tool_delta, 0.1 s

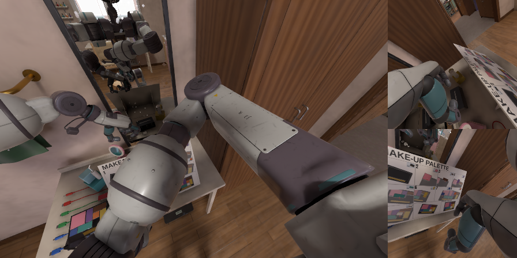R -137 543 108, 0 100 1, 38 -1 93, 24, tips 24 27 133, 25 89 135, 9 54 92. L -330 471 417, -10 99 7, -90 -6 -43, 25, tips 24 -27 133, 25 -90 135, 9 -54 93. Base. Camera 760, 0 70 71, 100 0 0

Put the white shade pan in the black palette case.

R500500500500500500501t500500500i500499500m500500500 L460471542498497499499t500500500i500500500m500500500 B500500500
